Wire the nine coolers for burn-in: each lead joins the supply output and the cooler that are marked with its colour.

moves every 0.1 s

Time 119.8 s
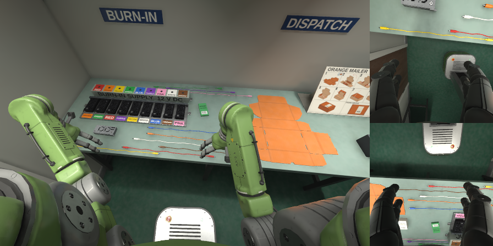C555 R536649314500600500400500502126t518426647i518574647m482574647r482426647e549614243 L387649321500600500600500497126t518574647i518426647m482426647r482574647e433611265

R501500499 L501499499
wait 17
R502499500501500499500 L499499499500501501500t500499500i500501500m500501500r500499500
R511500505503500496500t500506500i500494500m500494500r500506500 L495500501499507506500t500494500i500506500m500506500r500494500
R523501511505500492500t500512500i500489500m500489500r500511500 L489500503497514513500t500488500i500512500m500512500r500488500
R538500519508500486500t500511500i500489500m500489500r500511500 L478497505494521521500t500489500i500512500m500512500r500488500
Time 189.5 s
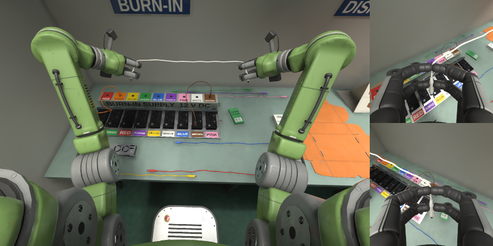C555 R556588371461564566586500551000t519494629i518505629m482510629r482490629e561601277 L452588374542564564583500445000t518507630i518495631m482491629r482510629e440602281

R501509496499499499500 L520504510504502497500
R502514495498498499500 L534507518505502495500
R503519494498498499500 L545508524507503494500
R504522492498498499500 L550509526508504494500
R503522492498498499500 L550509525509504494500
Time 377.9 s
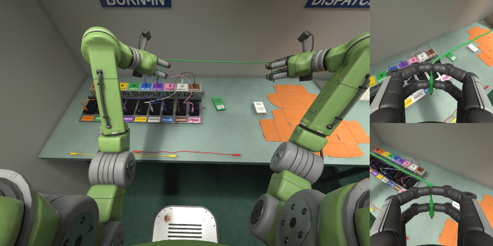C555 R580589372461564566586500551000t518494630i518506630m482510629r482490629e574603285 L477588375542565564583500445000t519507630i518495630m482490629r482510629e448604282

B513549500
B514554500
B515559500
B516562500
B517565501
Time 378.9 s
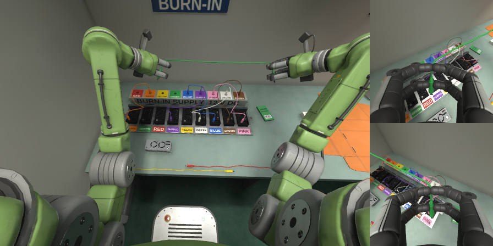C555 R582588372461564566586500551000t518494630i518506630m482510629r482490629e581603283 L478589374543565563583500444000t519507630i518495630m482490629r482510629e455604280

B513550500
B511543500
B509535500
B507527500
B505518500
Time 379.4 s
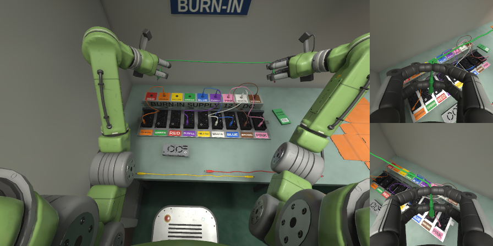C555 R582588372461564566586500551000t518494630i518506630m482510629r482490629e579603284 L478589374543564563583500444000t519507630i518495630m482490629r482510629e453603280

B502509500
hold
hold
hold
hold
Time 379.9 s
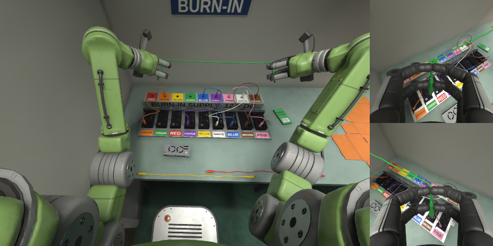C555 R581589372461564566586500551000t518494630i518506630m482510629r482490629e576603285 L478588375542565564583500444000t519507630i518495630m482490629r482510629e450604281

hold
hold
hold
hold
hold
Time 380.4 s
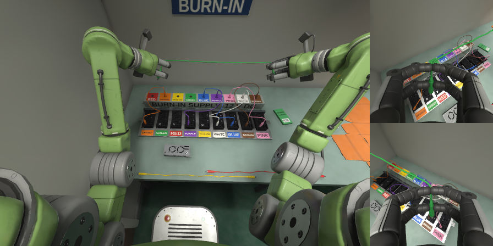C555 R582589372461564566586500551000t518494630i518506630m482510629r482490629e577603285 L478589375542565563583500445000t519507630i518495630m482490629r482510629e451604281

hold
hold
R495505498 L506503507503500498500
R491511495499499499500 L514506517506499496500
R486519493498498498500 L524510528509499494500
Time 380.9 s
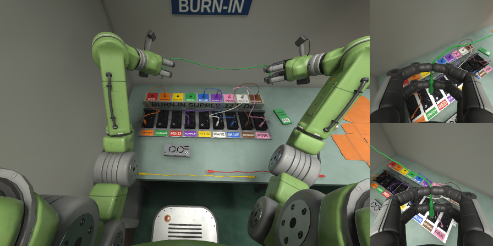C555 R579592371461565565586500552000t518494630i518506630m482510629r482490629e575605284 L483590380544559567584500445000t519507630i518495630m482490629r482510629e452606282

R482525492497497498500 L531513536512499492500
R480529491497497499500 L534515540514499492500
R480528491497497499500 L534517540514498491500
R480528490497498498500 L533522538515498491500
R481528490497498498500 L530529534515499491500
